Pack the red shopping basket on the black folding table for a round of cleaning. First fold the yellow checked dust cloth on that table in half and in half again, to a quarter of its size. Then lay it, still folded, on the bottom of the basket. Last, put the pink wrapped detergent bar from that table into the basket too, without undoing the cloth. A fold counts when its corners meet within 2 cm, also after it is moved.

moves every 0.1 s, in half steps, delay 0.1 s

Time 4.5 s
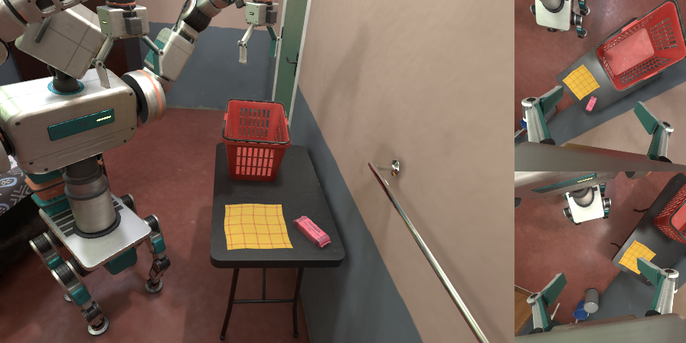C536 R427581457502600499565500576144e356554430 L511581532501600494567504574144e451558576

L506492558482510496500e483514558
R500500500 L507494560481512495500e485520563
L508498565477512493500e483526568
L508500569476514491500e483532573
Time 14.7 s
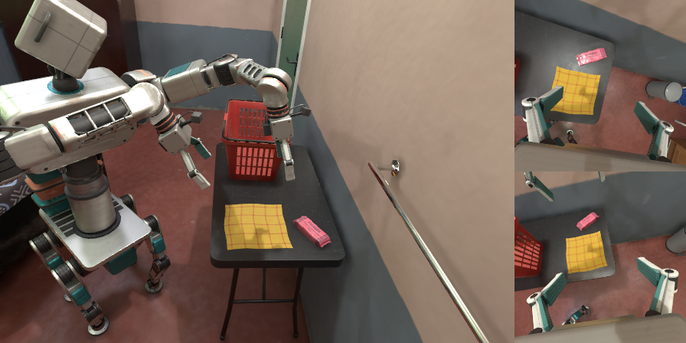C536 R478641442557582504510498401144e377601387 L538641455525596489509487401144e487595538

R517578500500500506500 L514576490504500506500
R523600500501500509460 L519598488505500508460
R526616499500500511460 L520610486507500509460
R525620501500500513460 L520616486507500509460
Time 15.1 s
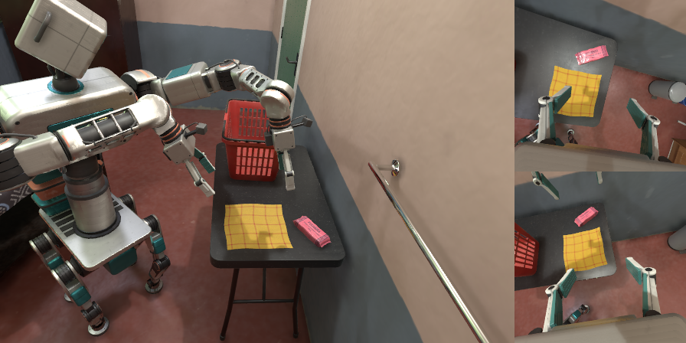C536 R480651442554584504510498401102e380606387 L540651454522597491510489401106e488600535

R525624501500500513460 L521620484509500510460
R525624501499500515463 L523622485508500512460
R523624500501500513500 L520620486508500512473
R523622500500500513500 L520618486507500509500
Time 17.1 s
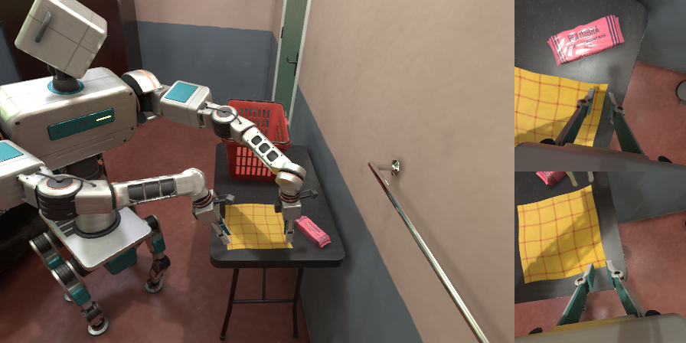C536 R494711443541591505510501400026e392639402 L549710448512599502510500400026e486633510

R518538503 L507542498
R511524500 L503526497
R505512498 L503514499
R502508501 L501508498
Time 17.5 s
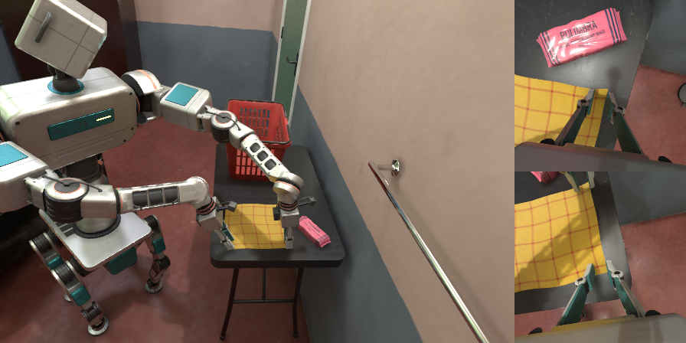C536 R497717443543590504509500400026e393644405 L550717447515599502509500400026e485638509

R504508501 L500510500
R504506501 L502508501
R502504501 L502506501
hold
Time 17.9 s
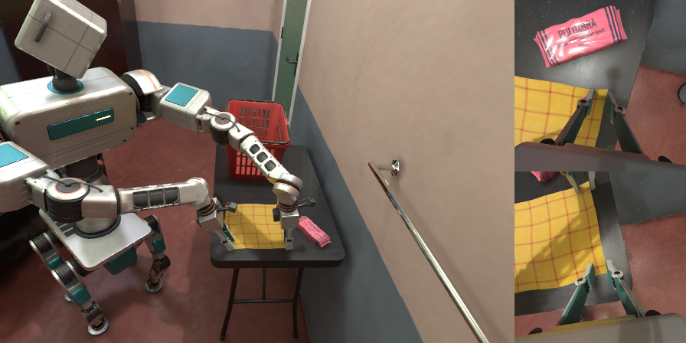C536 R498718443544590504509500400026e393645406 L550718447515599502509500400026e485639508

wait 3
R502506501 L502506501
hold
L502508501
hold
hold
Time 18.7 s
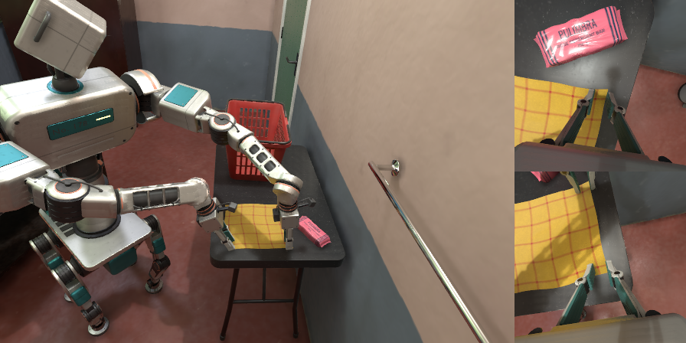C536 R498718443544590504509500400026e393645406 L550718447515599502509500400026e484639507

R502506501500500500490 L502508501500500500490
R502506501500500500490 L502508501500500500490
R502506501500500500490 L502508501500500500490
R501504498500500500492 L500508500500500500490
R501506498500500500492 L501506498500500500492
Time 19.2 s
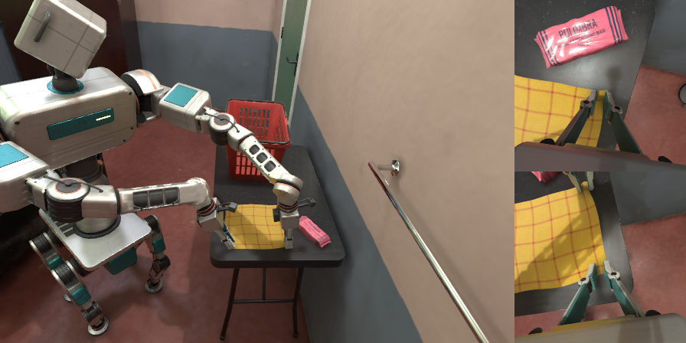C536 R498718443544590505509501400016e393645406 L551718447515599502509501400016e484639507

L501506498500500500493
R501506498499500502495
hold
R503506499 L500508500
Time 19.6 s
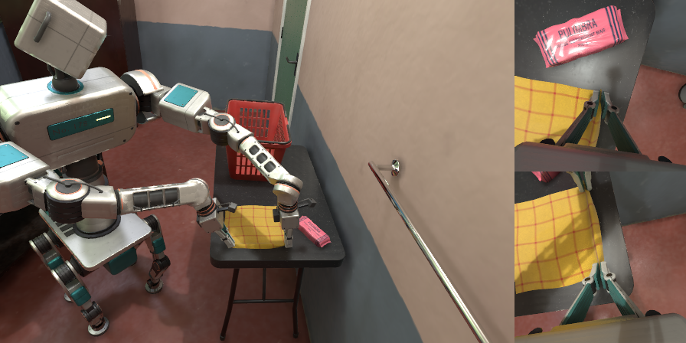C536 R498719443544590505509501400002e393646406 L551718447515599502509501400006e484639507

hold
hold
hold
R501508498
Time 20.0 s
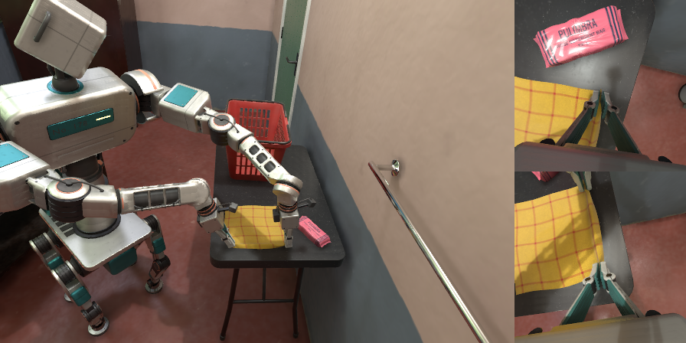C536 R498719443544590505509500400002e394645407 L550718447515599502509501400006e484639507

L502510501
hold
hold
R503508499 L503508499
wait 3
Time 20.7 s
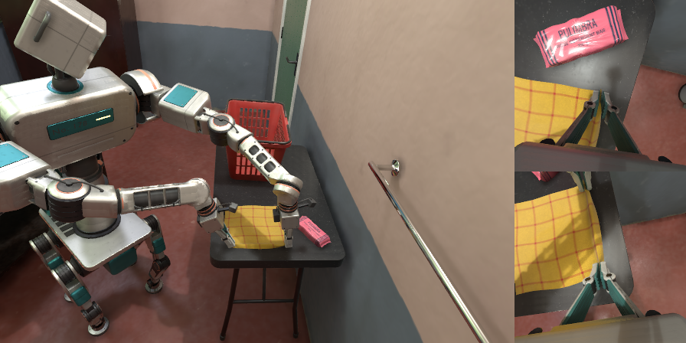C536 R498719443544590505509500400002e394646407 L551718447515599502509501400006e484640506

L500510500
hold
L500508500
hold
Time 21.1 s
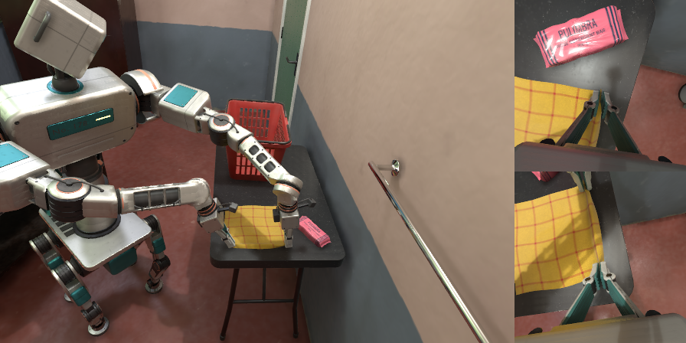C536 R498719443544590505509500400002e394646407 L551718447515599502509501400006e484640506

hold
L502510501
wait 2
L500508500
hold
L502510501
hold
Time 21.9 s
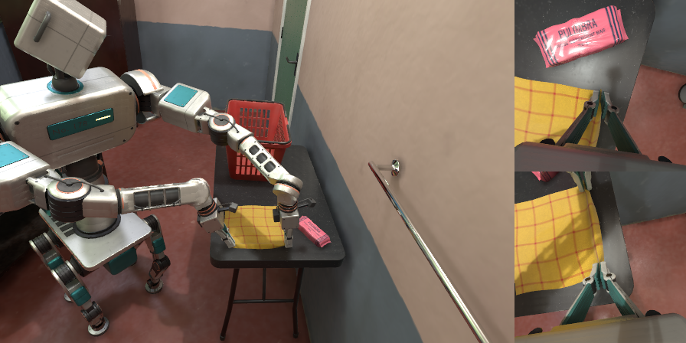C536 R498719443544590505509500400002e394646407 L551718447515599502509501400006e484640507

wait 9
R501510498
hold
hold
hold
R501508498
hold
R503510499
hold
R501508498
hold
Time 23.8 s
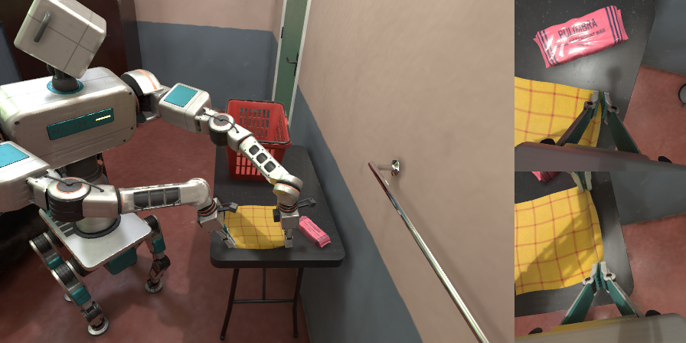C536 R498719443544590505510500400002e394646407 L551718447515599502509501400006e484640506

hold
L500508500
hold
hold
hold
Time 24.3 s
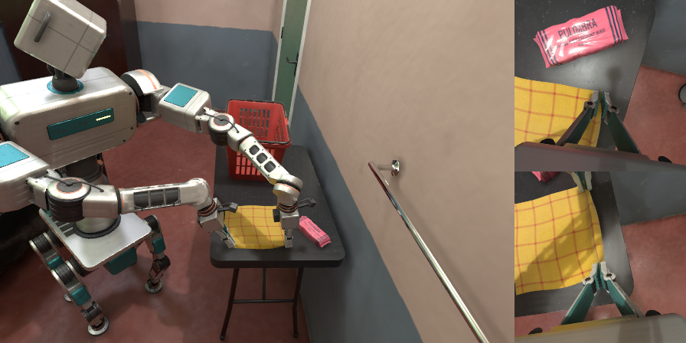C536 R498719443544590505510500400002e394646407 L551718447515599502509501400006e484640507

R501484498502500501500 L500484500
R501458498504500500500 L500456500
R503416497508498501500 L502416501498500499500
R501386498512498502500 L499382502
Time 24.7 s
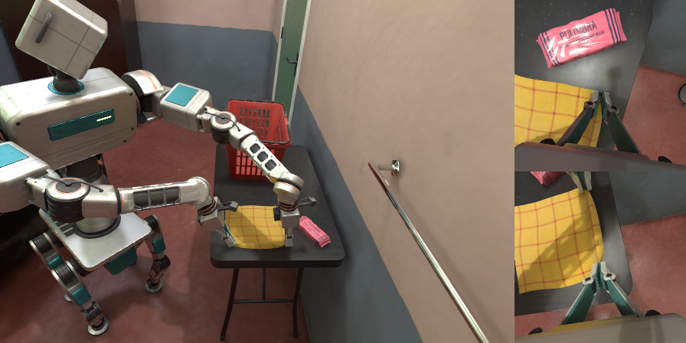C536 R499715443544590506509502400002e394644406 L551715447515599502509501400006e485638508

R500370500514496503500 L496370505
R500370500514496503500 L497368507
R501366503515496501500 L498368510
R499364508516496502500 L497362514500498500500
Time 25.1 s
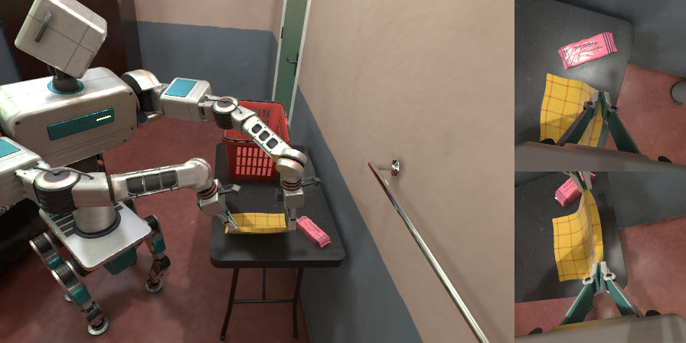C536 R499693443543590513511509401002e393634402 L550693448516599501509500400006e487625513

R498362510516494502500 L497362518
R499370515518494503500 L496370522
R498394529519492501500 L495394537502498501500
R494428549519494501500 L493426553
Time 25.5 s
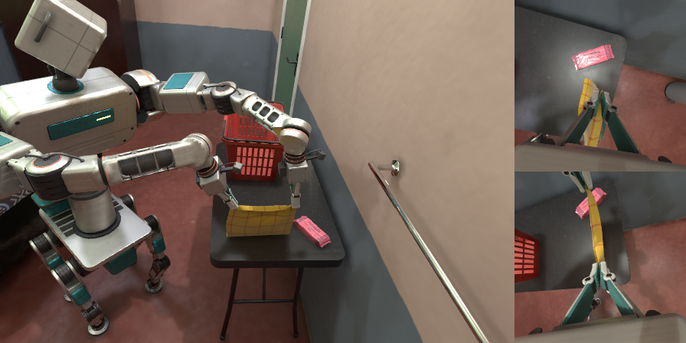C536 R498670444541588523514519403002e392623402 L550670451516599501510499401006e486613515

R493482564516494502500 L492482566
R494530566512496502500 L494530568499498502500
R495564564510498502500 L492564567
R494574562 L492574566
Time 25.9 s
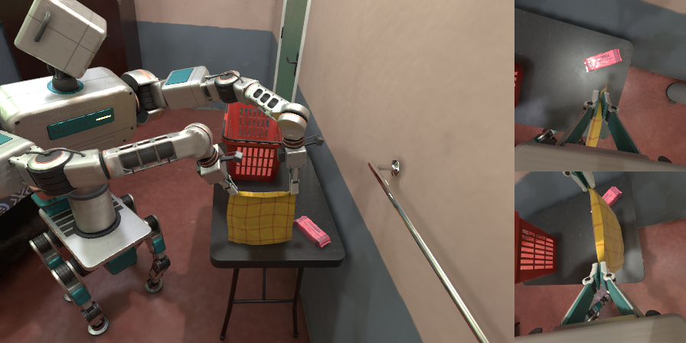C536 R497667454539586532517527405002e393621404 L549667461516599501511500401006e489607527

R493576564507498498500 L491574565
R491574563506498500500 L491574565
R493576564508498501500 L491578563
R494576562508498501500 L494578562
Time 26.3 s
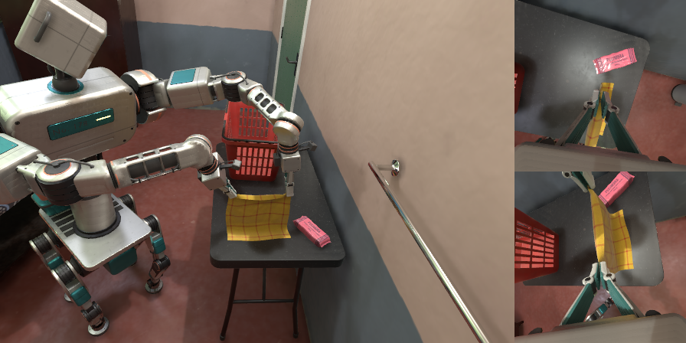C536 R496680465539585535518531407002e394630406 L547679472516599501511499401006e493612542

R494568555 L494568555
R494556545504500500500 L493556547
R496534528 L495536530
hold
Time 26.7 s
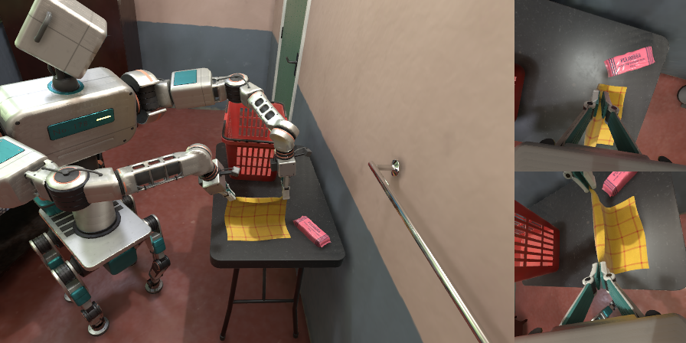C536 R495691474539584538518534408002e395637409 L546690481516599501511499401006e494617553

hold
L500502500502500501500
R500502500
L500502500
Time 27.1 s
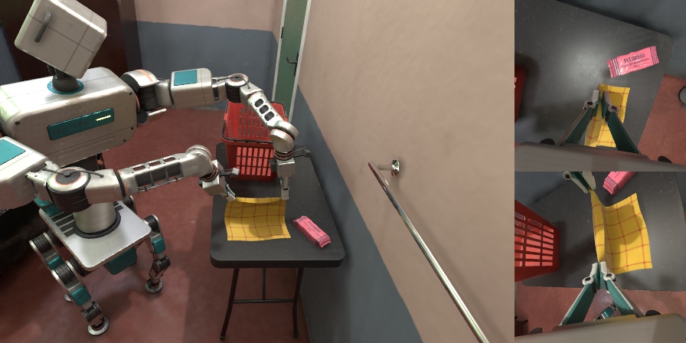C536 R495692475539584539518534408002e396639409 L546691483516599501511500401006e494618555

hold
hold
hold
R503514482498500499500 L503514482
R503526463496500500500e494518487 L504528461
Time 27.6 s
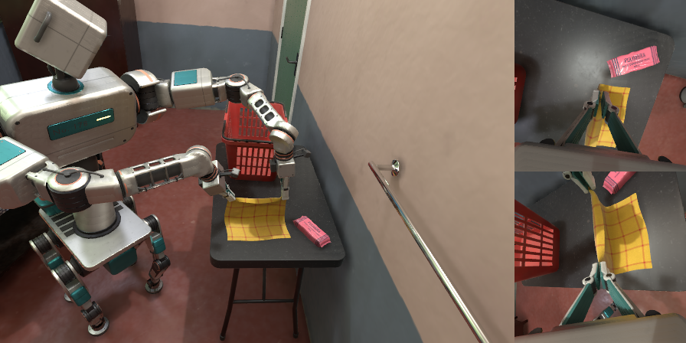C536 R495692475539584539518534408002e396639409 L546691483516599502511500401006e494618555

R505542442494500500500 L505544440
R506550434492500499500 L508550434
R506550438492500499500 L508552439
R505548446492502499500 L506550445
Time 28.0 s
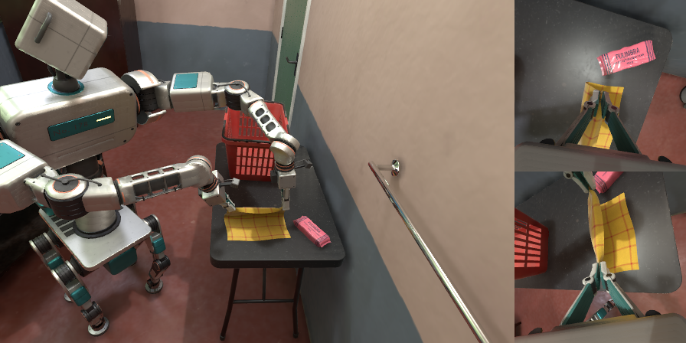C536 R496699466539585536518531407002e394642407 L547698473515599502511500401006e495621546

R504548455492502499500 L504550455
R506548462492502499500 L505550459
R505546465 L505548465
R503546469494502500500 L505546470499498497500
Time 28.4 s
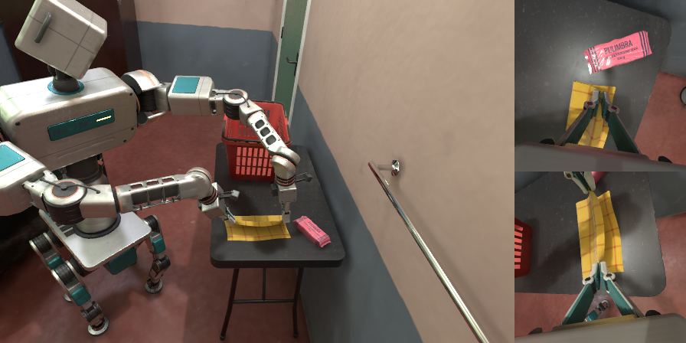C536 R497707458540586531518526405002e393645405 L548707466515599502511500401006e494627536

R502546473 L504548474
R502542477494502500500 L503544475
R502528484 L502530484
hold
